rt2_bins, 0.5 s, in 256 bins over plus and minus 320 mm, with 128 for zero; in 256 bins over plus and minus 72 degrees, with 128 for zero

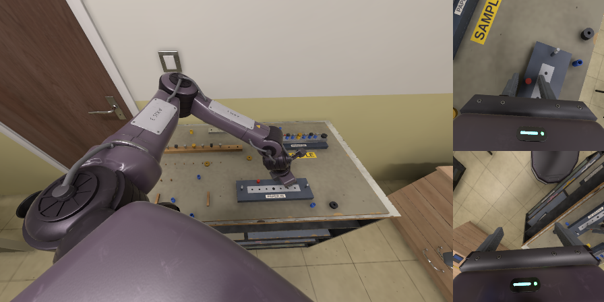R 372 -322 299, 0 0 -100, 0 100 0, 110. L 530 27 54, 40 -30 -87, -60 -80 0, 41. Base. Head 36 50. Camera 118 44 624, 52 38 -76, 59 -81 0

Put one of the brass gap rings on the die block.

0 128 128 128 128 128 128 0 118 156 140 128 128 128 159 128 128 128 128 128
